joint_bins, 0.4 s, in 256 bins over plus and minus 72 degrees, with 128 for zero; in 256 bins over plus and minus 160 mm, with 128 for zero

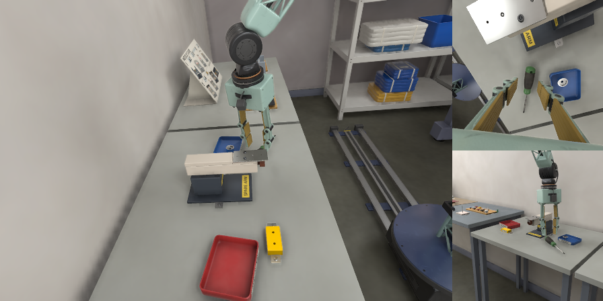R joints -2 51 90 -10 44 -51, 867 -14 79, -8 -13 -99, 87 -48 -1, 59. Torso joints 156. Camera 882 706 570, 11 -80 -58, -99 -6 -11

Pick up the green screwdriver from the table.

128 132 127 127 125 129 85 128
